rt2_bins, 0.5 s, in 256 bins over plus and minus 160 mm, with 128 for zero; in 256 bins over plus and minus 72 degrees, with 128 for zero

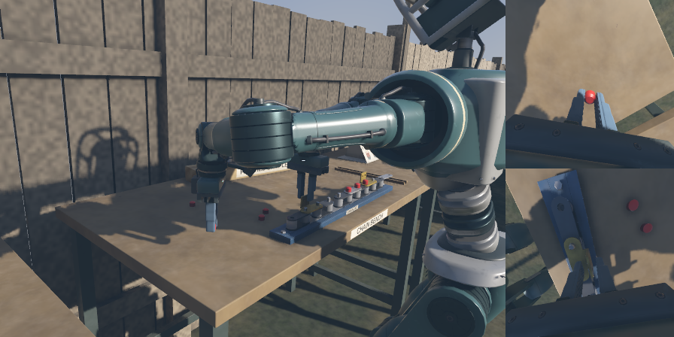R 361 66 86, -1 0 -100, 100 0 -1, 22. L 407 385 76, 1 0 -100, -62 78 0, 18. Base. Camera -188 912 417, 65 -72 -25, -74 -67 3

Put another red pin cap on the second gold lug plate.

0 129 61 158 127 128 117 162 105 33 138 128 127 66 255 128 128 128
